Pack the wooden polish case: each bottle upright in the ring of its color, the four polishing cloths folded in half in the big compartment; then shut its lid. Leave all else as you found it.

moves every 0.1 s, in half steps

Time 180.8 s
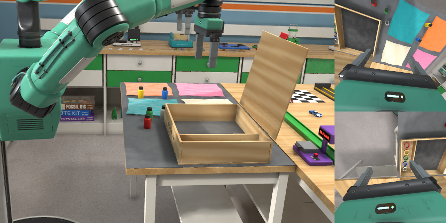C519 R531566545499600500476500597110e462530485 L520566694499600500476500597110e431531712

R497498501 L497498501
B504501497
B515502491
B529504482
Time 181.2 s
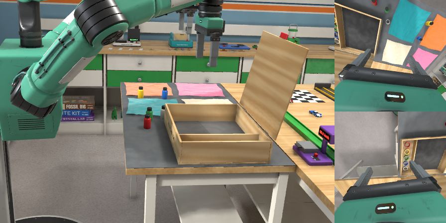C519 R532566544500600500477500597110e463530485 L524565693500600500478500598110e434531712

B540505475
B545505472
B543505474
B534504479
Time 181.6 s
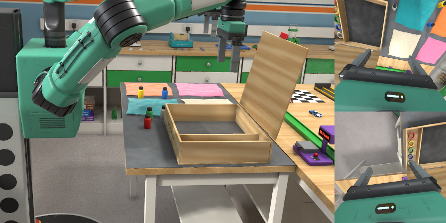C519 R547567538499600500485500599110e472530485 L551566687499600500485500599110e460531713

B521503486
hold
hold
hold
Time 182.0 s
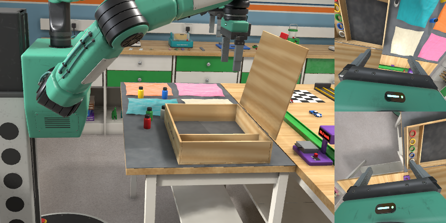C519 R547566537499600500486500599110e473530484 L554565685499600500487500599110e467530713

hold
hold
hold
hold
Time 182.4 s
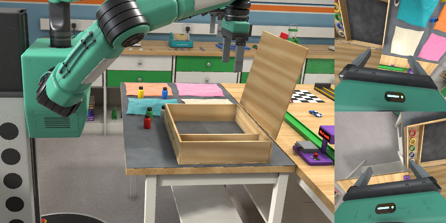C519 R548567537499600500487500599110e474530484 L555566686499600500487500599110e468531713

hold
R491504511e511510498 L489504507
R485514524501500498496e516520493 L480514516501500498496
R477522540 L469522527
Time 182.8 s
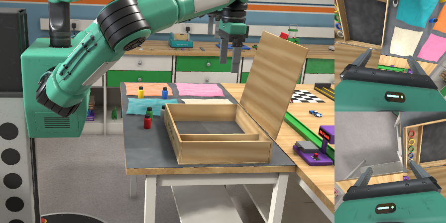C519 R547569540500600500486500599110e475532483 L552568688500600501487499599106e466531715

R467526552499500497492 L457526534499500497495
R457534568500500496500 L447532542
R454540577500500496488 L437540550500500496496
R452544581500500496500e508488521 L436544552500500496500e436520568
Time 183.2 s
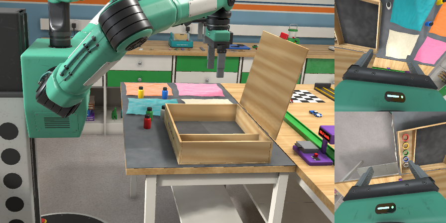C519 R538577554502600500487500599098e476532484 L541575697503600501487499599098e455533728

R450546582500502496491e509482527 L435544551500502496497e439532570
R449546581503502495500e512484529 L435542551500502496500
R452546581502500497496e516486534 L436542552500500496496
R453546579502500497500e518484542 L435544551499500497500e442554563
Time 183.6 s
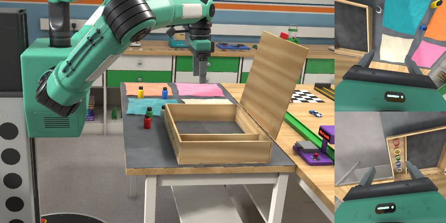C519 R528587571506600500487501599091e477528490 L528585708506600501488500599091e441540743

R452544581500500496496e520482548 L435544551499500497496e444568562
R450544582502500494500e521482553 L436544552500500496500
R450546580502500497496e520480558 L436542549500500496496
R449546577502500497500 L436542549500500496500
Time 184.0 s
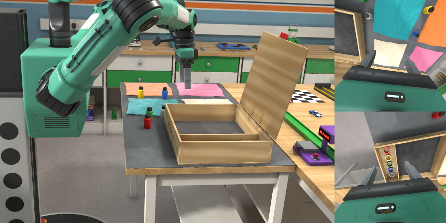C519 R519596589509600501488501599083e481524501 L515594719510600501488500599083e427554755

R451546578502500497496 L436542549502502497496
R452546581502500497500e519482578 L436544549502502497500
R453546579503500495497 L437542548500500496496e439584530
R451544578502500494500 L436542549500500496500
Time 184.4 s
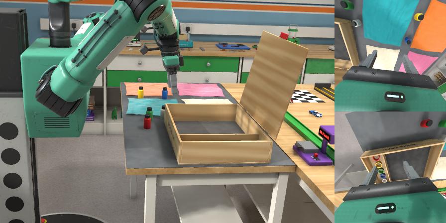C519 R509606606513599501488500599076e485520517 L502604730513599501488500599075e413570763

R451544578500500496496 L436542549500500496497
R451546578502500497500 L436542549
R451546578502502497496e504492602 L436542549502500497496
R451546578502502497500e497492607 L437542548502500497500
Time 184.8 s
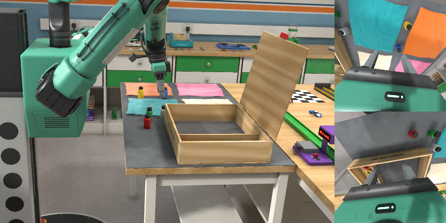C519 R499616623516599501489501599068e487517538 L488613741516599502489500599068e398589766

R450544580503500495496e493498609 L436542549500502496496
R451544578503500495500e492506606 L436542549500502496500
R452544576500500496500e488510606 L440542547500500496497e435574480
R457540565e485512595 L446536541e437546479
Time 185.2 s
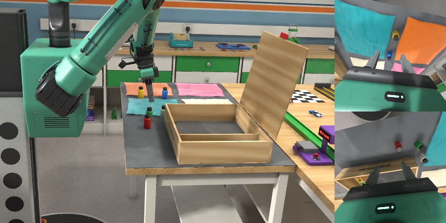C519 R489626640519598501489501599064e484518561 L476623752520598501489501599061e384608763

R463532555502500497496e487512577 L454530535501500498500e446530480
R473522540e490512557 L466520524e459518483
R482516529e492510540 L476514516501500498500e467508489
R491508514e495508523 L486506508e481500493
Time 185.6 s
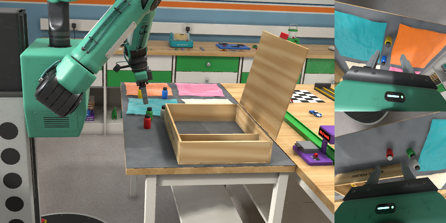C519 R485631648520598502489500599060e482519573 L469627757521598502489501599061e374612759

R496502502e499504509
Re502502504
hold
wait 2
L498496496
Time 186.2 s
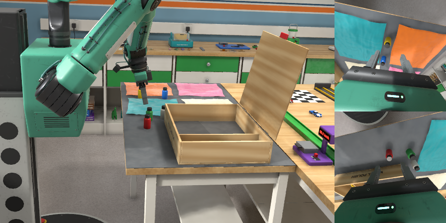C519 R484631648520598502489500599060e482520574 L469627757521598502489500599061e373612759

R498496496 L498494496
hold
hold
hold
R499506497
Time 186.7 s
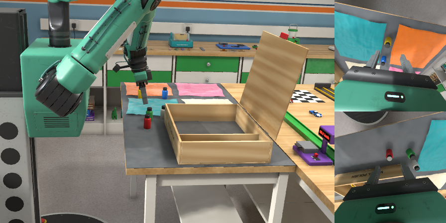C519 R484631648520598502489500599060e482519574 L469627757521598502489500599061e373612759

R502514497
R507524497
R508532498
R511540498
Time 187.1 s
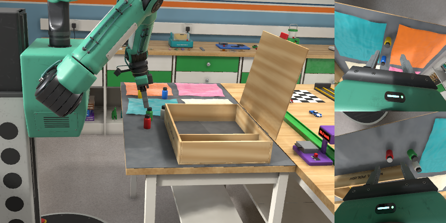C519 R486636648520598502489500599060e483522576 L469627757521598502489500599061e373612759

R511546498501500498497
R507552497e517532525
R504552498500500500497e530542519
R502546497500500500500e540546511
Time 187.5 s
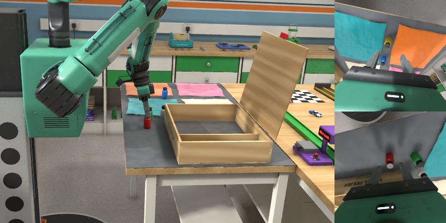C519 R488646648521598502489500599054e487528581 L469627757521598502489500599061e373612759

R501536498501500498496e539544506
R498526499e531538503
R497518498500500500500e522528502
R499508497e513516501
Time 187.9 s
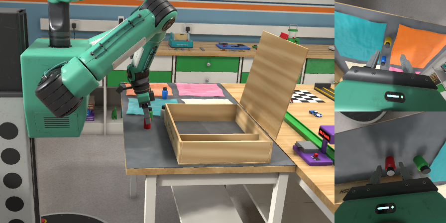C519 R488653648521598502489500599050e493535581 L469627757521598502489500599061e373612759

R499502497
hold
R498498499500500500497
R498498499500500500497
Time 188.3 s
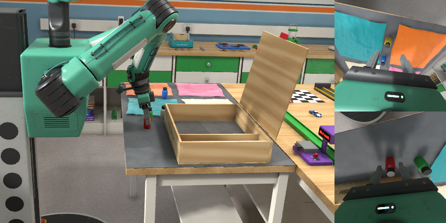C519 R488653648521598502489500599047e494536581 L469627757521598502489500599061e373612759

hold
R498500499500500500497
hold
R499498497501500498497
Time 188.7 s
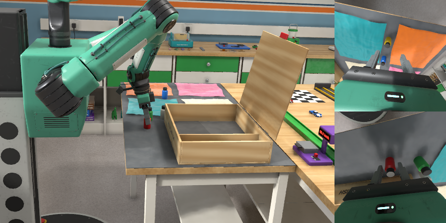C519 R488654648521598502489501599041e494536581 L469627757521598502489500599061e373612759

hold
R497498498500500500497
R498498499
R498498499500500500497
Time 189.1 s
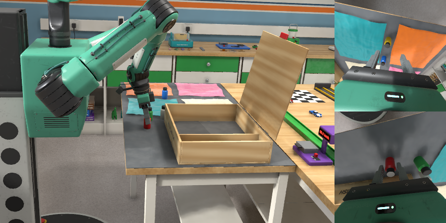C519 R488653648521598502489501599035e494536581 L469627757521598502489500599061e373612759

R499498497
R499498497500500500497
hold
R498500499500500500497
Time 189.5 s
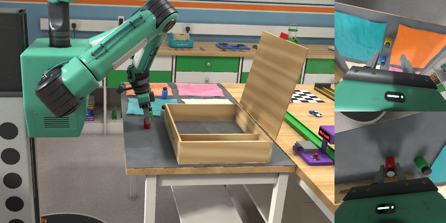C519 R488653648521598502489501599030e494536581 L469627757521598502489500599061e373612759

hold
R497498498502500501497
hold
R499498497500500500497
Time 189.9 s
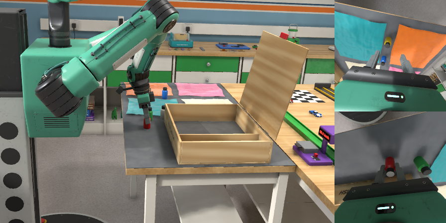C519 R488653648520598502489500599029e494536581 L469627757521598502489500599061e373612759

R499498497501500498497
R498498499501500498497
R498498499500500500497
R498498499500500500497
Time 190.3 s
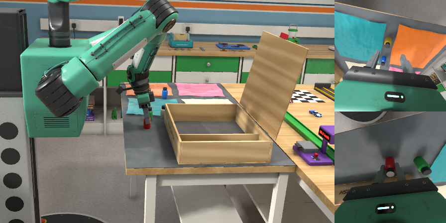C519 R488653648521598502489500599029e494536581 L469627757521598502489500599061e373612759

R499498497500500500497
R499496497500500500497
R499484497500500500497
R498468499500500500497
R498450499500500500497
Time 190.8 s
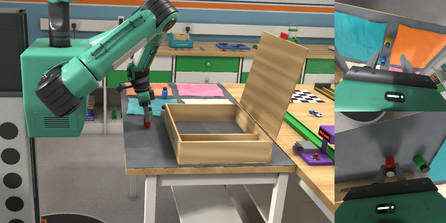C519 R488650648521598502489500599029e494535579 L469627757521598502489500599061e373612759

R499432497500500500497
R499414497500500500497e488466462
R500404496501500498497e486462455
R508410484501500498497e490468449
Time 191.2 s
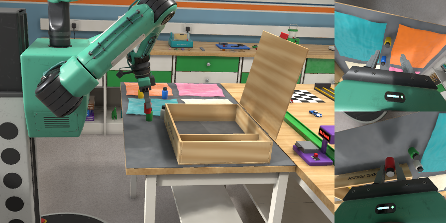C519 R488634648521598502489500599029e492528571 L469627757521598502489500599061e373612759

R518428468500500500497e497476441
R532456445500500500497
R544478423500500500497
R551494412
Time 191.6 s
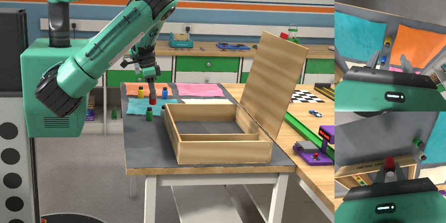C519 R494623637521598503489500599029e493524555 L469627757521598502489501599061e373612759

R553498408e513504411
R556500408e509504411
R555498409e505508409
R555498409e504516408
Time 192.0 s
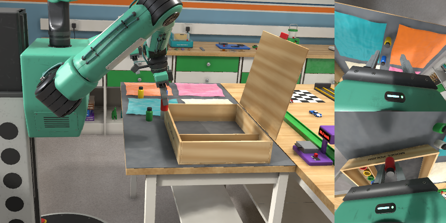C519 R506624618521598503489499599029e495525535 L469627757521598502489501599061e373612759

R554498407e499518407
R554496407e494520409
R553498408e492522412
R555498409e490526415
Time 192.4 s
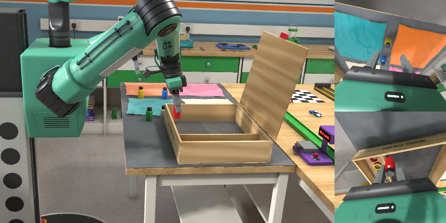C519 R517624599520598503489499599029e494529514 L469627757521598502489501599061e373612759

R554502411498502499497
R546516423498502499497
R535532441498500499497e507546448
R520548465500500500497e521554466
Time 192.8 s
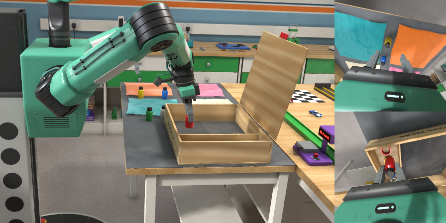C519 R527627583520598502490500599029e493537499 L469627757521598502489500599061e373612759

R508556484500500500497e526544488
R502550494501500498497
R498538499
R498518499
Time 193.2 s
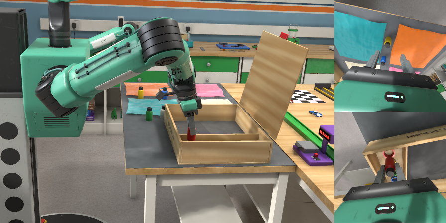C519 R528638581521598502490500599029e497544498 L469627757521598502489501599061e373612759

hold
R498498499500500500500
hold
R498500499
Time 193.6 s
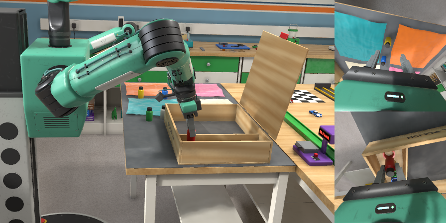C519 R528639581521598502490500599029e497544498 L469627757521598502489500599061e373612759

R497504498
R498508496e506512499
R498510496e509518496
R498510496e509520494
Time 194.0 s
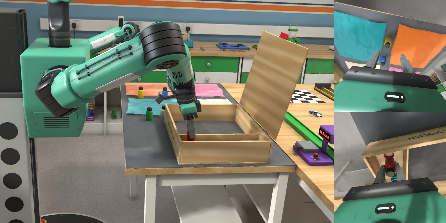C519 R528640581521598502490500599029e498546498 L469627757521598502489500599061e373612759

R497510498e509518496
R497510498e508518498
R497510498500500500497e507514500
R498510496500500500497
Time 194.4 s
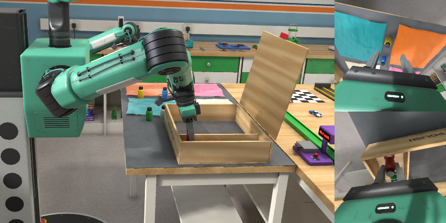C519 R527643581521598502490500599029e500550497 L469627757521598502489500599061e373612759

R499510497500500500497
R498510499
R498510499500500500497
R498510499500500500497
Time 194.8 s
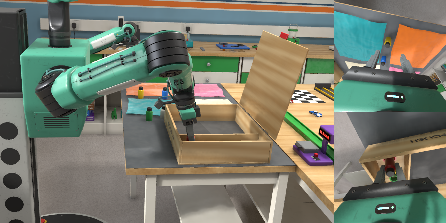C519 R528645581521598502490500599029e501551497 L469627757521598502489500599061e373612759

R499510497501500498497
R499510497501500498497
R499510497500500500497
R498510499
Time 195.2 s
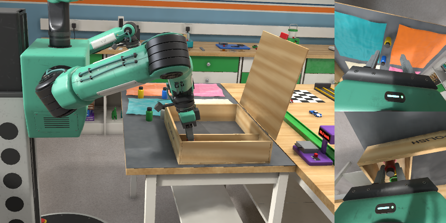C519 R528648581521598502489500599029e501552498 L469627757521598502489500599061e373612759

R498510499500500500497
R497510498500500500497
R498510496500500500497
R499510497500500500497
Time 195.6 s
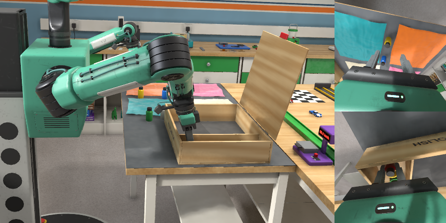C519 R527650581521598502489500599029e502553498 L469627757521598502489500599061e373612759

R500510500500500500497
R498510499501500498497
R498510499501500498497
R498510499500500500497
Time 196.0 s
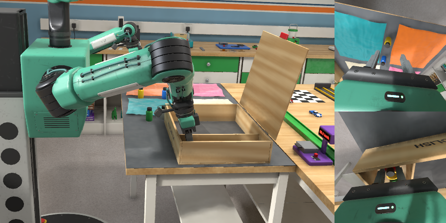C519 R528652581521598502489500599029e503555499 L469627757521598502489500599061e373612759

R498498499500500500500
hold
R499498497
hold
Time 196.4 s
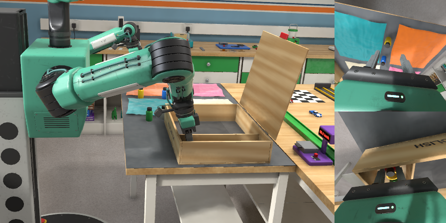C519 R528652581521598502489500599029e503555499 L469627757521598502489500599061e373612759

hold
R498498499500500500497
R498498499500500500513
hold
hold
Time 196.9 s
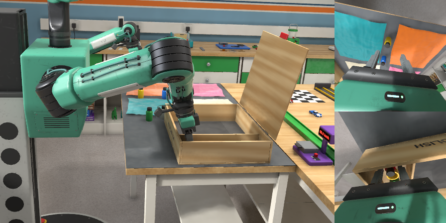C519 R527652581521598502489500599042e503555499 L469627757521598502489500599061e373612759

hold
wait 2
R499484497
R499468497
R498448499
